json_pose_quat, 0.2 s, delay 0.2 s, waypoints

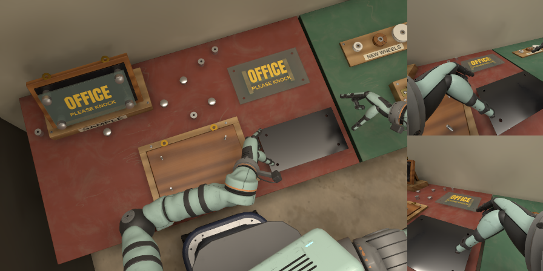R 400 -409 123, 5 68 -74, 100 -6 1, 60, tips 13 -11 103, 13 88 104, 5 36 62. L 380 -146 122, -1 -64 -77, -100 1 0, 60, tips 13 11 103, 13 -87 104, 5 -36 62. Base. Camera 235 101 1163, 21 -9 -97, -32 -95 2
{"right": {"position": [0.400, -0.409, 0.123], "rotation": [0.246, -0.679, -0.638, -0.268], "gripper": 0.060, "thumb": [0.013, -0.011, 0.103], "index": [0.013, 0.088, 0.104], "middle": [0.005, 0.036, 0.062]}, "left": {"position": [0.380, -0.146, 0.122], "rotation": [0.243, 0.661, -0.668, 0.241], "gripper": 0.060, "thumb": [0.013, 0.011, 0.103], "index": [0.013, -0.087, 0.104], "middle": [0.005, -0.036, 0.062]}, "base": [0.000, 0.000, 0.000]}

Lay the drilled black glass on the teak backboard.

{"right": {"position": [0.378, -0.428, 0.121], "rotation": [0.242, -0.668, -0.659, -0.246], "thumb": [0.013, -0.010, 0.103], "index": [0.013, 0.089, 0.104]}, "left": {"position": [0.380, -0.145, 0.122], "thumb": [0.013, 0.010, 0.103], "index": [0.013, -0.089, 0.104]}, "base": [0.000, 0.000, 0.001]}
